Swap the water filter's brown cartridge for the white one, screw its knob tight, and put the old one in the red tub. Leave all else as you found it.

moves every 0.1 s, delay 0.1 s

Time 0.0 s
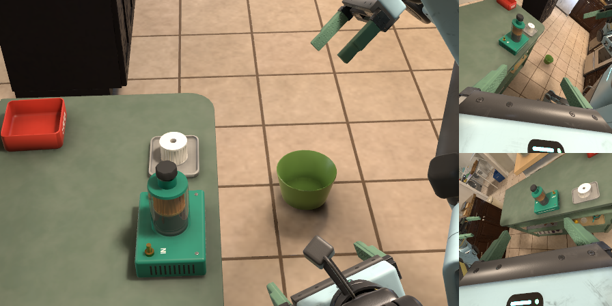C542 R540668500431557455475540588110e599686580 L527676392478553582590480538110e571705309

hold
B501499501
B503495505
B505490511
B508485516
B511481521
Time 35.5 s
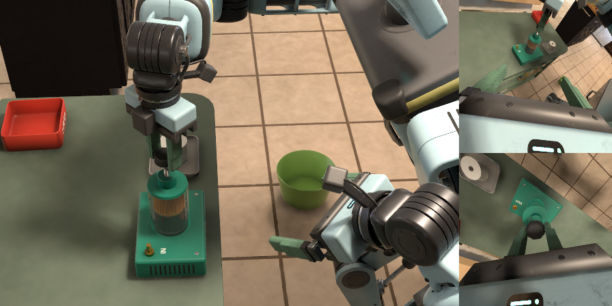C542 R473697466500600500573500431035e497661537 L522678419444557560561480577110e604699357

R486506512500513500500e497501508 L458516523493492495500
R484514514500516500500e496506512 L458516526493492495500
R484516515500518500500 L460515527493492496497
R484518515500518500500 L463516529494492496500e449426515
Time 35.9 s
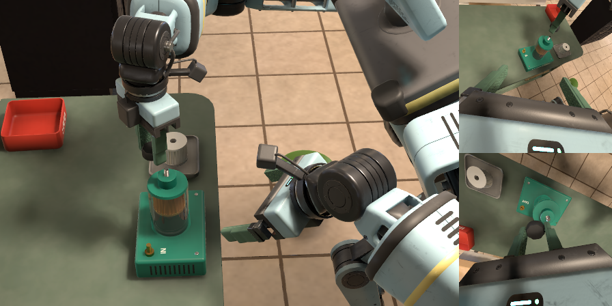C542 R467700472500600500557500418035e496659541 L504685430443568547551485585104e592669352

R484517515500518500500 L467515532494493495500
R483518514500518500500 L472515537493493495500
R483519515500519500500 L477515542493493495500
R483518516500519501500 L481516545493492495500
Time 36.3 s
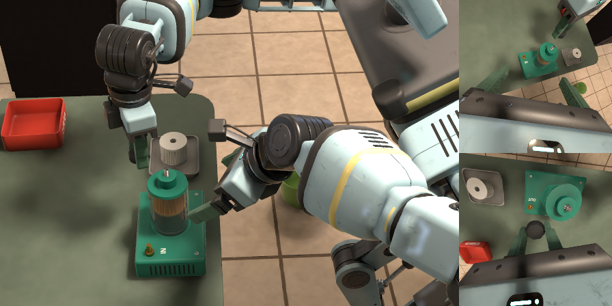C542 R460708478500600500533500405035e494663546 L491691445443576533540491591104e568639362

R483518516500519500500 L484519544493492495496e440478550
R483518516500519500500 L484523535494493496500e445503538
R482518514500519500500 L482528523495494497500e452519527
R483518514500519500500 L485524512496496498500e466522516
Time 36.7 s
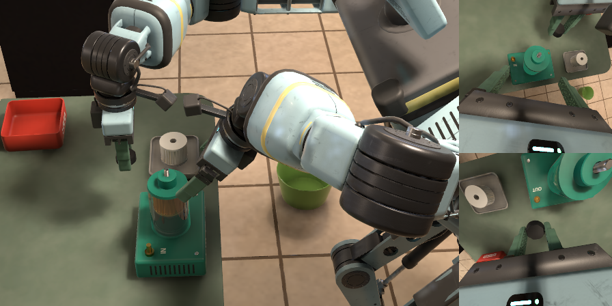C542 R452715485500600500504500400035e493667550 L483700462446582519529497596100e543628383

R483519515500519500500 L490516506497498498500e479518508
R483518515500519501500 L495508502499499499500e490510503
R484518514500519501500 Le498502500
R484521514500518500500
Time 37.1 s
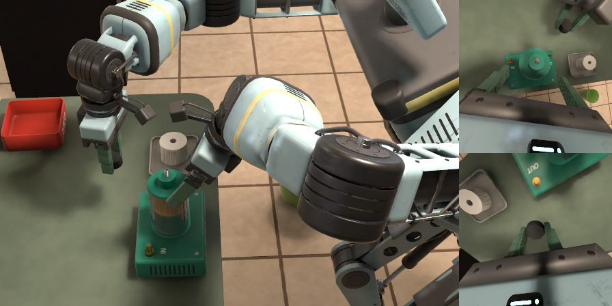C542 R446723491500600500478500402035e493671552 L479707464448584514526500597100e533636388

R484523515500516500500
R486529513500511500500
R489534510
R494533506
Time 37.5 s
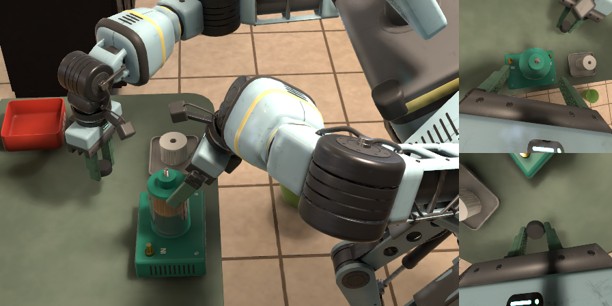C542 R439735498500600500456500410035e493677553 L479707464448584514526500597100e533635388

R497526502
R499519500
R501514499
R500507499
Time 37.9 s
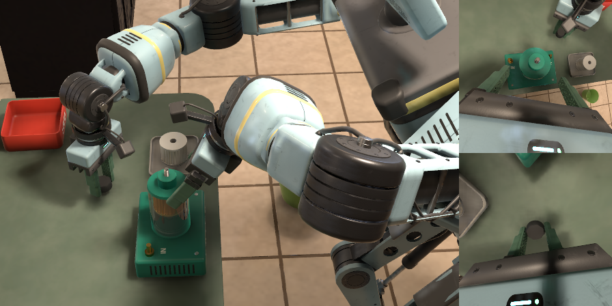C542 R437746499500600500456500410035e493683551 L479707464448584514526500597100e533635388

hold
hold
R501500500499500500517 L496503500500500500497e496507500
R501500500499500500519 L491507500500500500491e492514500
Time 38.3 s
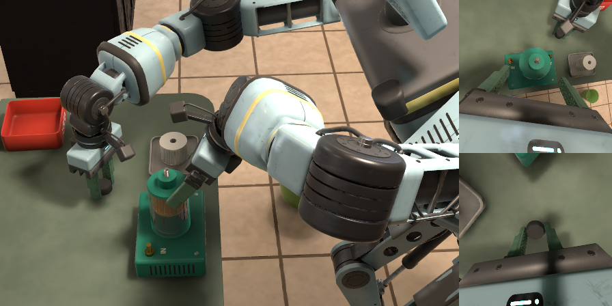C542 R437747499500600500456500410035e493684551 L479707464448584514526500597100e533635388

R500495500 L486514501e488522499
R499488500500501500504 L483519502500500500493e485531498
R499479500499503500500 L483523504e483538499
R500472500498506499506 L484523504500500501500e485541499
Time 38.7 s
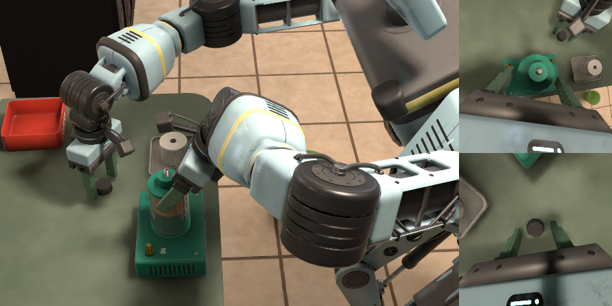C542 R437744499500600499455499411058e493683552 L473713465448584514526500597084e528645388

R500466500496511499500 L488518504e490534498
R501465499495514499504 L493512502e494524500
R500464498494515499500 L497505501e498511499
R500468498494514499500 L499501500500500500479e499504501
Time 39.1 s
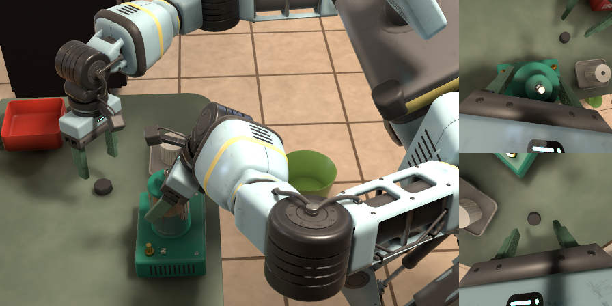C542 R437729499500600493440494420068e493676556 L468721466448584514526500597084e523659388

R500476499496510499500
R500486500498507499500
R500493499
R500498500499501500503
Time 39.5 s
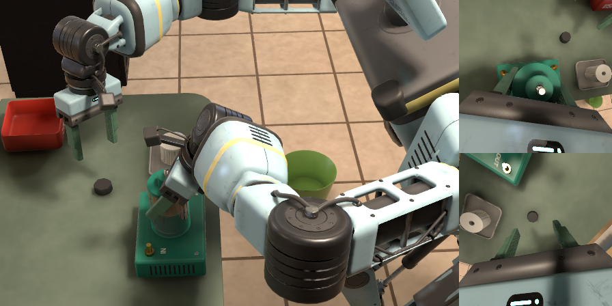C542 R437720498500599488430491430068e492672559 L468721466448584514526500597068e523660388

R500500500 L501500500500500500493
hold
L500500500
L500500500500500500504
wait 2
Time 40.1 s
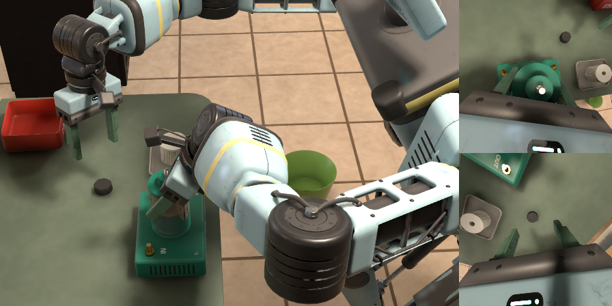C542 R437719498500599487429490430071e492672559 L468721466448584514526500597068e523660387

L500493500
L499485500
L499472500
L499461500
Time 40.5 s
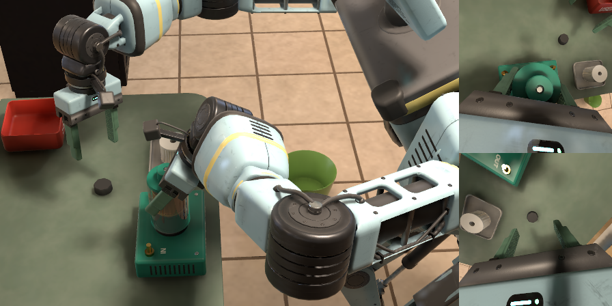C542 R437720498500599487429490430071e492672559 L468716466448584514526500597068e523658387

L500454500e507478500
L499451500e507480500
R503499499499502500500 L499453499e507481501
R507497497498505499500 L498455496e508481501
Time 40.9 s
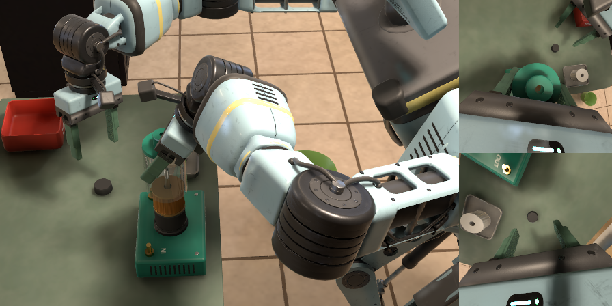C542 R438719498500599487429490430071e492672559 L468696466448584514526500597068e526649387

R512494494497510499500 L495464487500498501500e510486496
R516491492495514499503 L491475475500496501500e512494489
R519490491494515499500 L487488461500493500500e514501483
R520490491493516499500 L484497450500489500500e515505481
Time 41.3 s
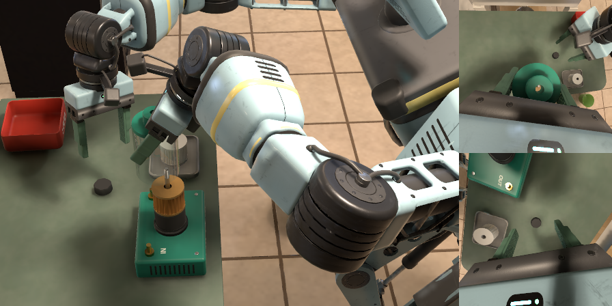C542 R443716495498598481419487443074e493672564 L466682458447584512522500598068e531643385

R520490490493517499500 L484503447499487500500e515509480
R520490490493517498500 L484505447499486500500
R519490490493517498500 L485506450500487500500
R519490491493517498503 L486505455500489500500
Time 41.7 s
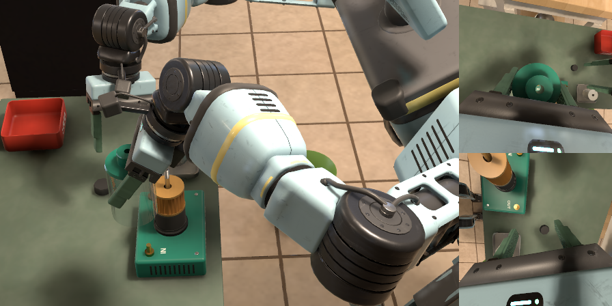C542 R452712491493596472407484467074e493672571 L458684436446584502503500600068e537646377

R520490491494516499500 L491504468499492500500
R519489491494516499500 L495501481499495500500e503504496
R519489491493517498500 L497500491
R519490491493517498500
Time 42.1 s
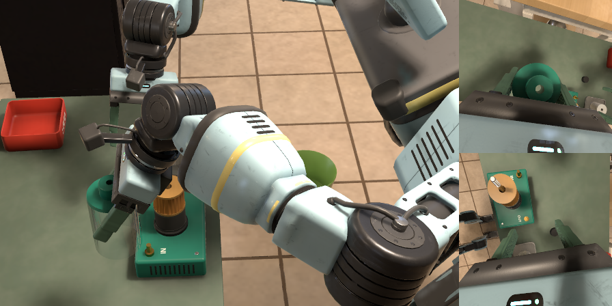C542 R460707486486593465402483493077e494671576 L455685423446584496492500600068e540648373

R519490491493517499500
R520490491493517499503
R520490492493517498500
R519489491494517498500
